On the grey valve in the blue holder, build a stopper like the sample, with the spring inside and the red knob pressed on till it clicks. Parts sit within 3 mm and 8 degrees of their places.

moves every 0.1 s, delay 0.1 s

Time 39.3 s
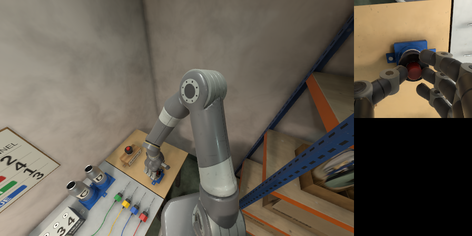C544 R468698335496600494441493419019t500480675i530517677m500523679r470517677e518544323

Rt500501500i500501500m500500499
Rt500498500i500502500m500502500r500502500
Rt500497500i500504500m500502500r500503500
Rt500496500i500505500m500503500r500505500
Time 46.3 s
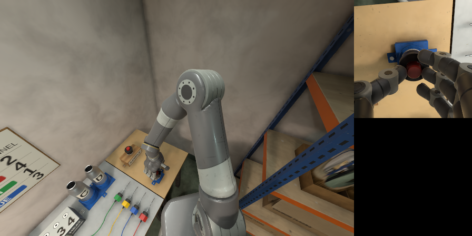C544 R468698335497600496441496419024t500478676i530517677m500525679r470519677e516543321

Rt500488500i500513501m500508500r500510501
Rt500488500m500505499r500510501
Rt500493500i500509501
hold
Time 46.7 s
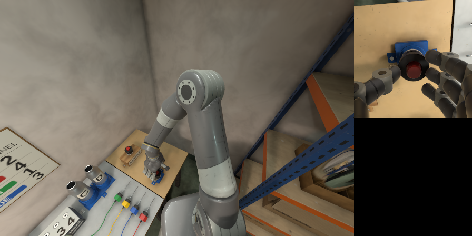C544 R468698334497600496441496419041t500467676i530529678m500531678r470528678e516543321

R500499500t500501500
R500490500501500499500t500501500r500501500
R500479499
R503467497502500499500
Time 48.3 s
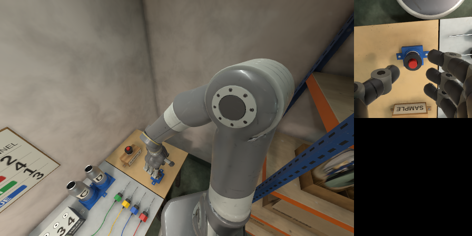C544 R476671328500600500441500419040t500467676i530530678m500531678r470530678e528527290

hold
hold
hold
hold
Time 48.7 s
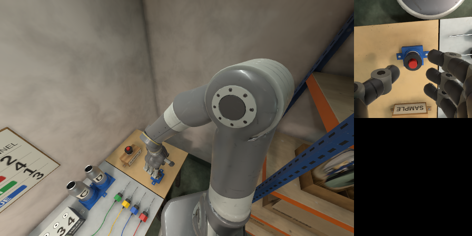C544 R476671328500600500441500419040t500467676i530530678m500531678r470530678e528527290

hold
hold
hold
hold
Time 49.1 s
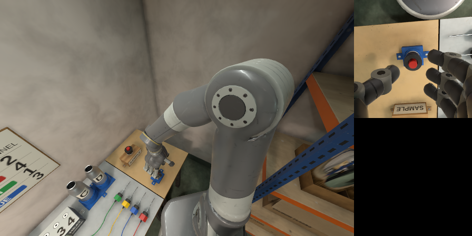C544 R476671328500600500441500419040t500467676i530530678m500531678r470530678e528527290

done
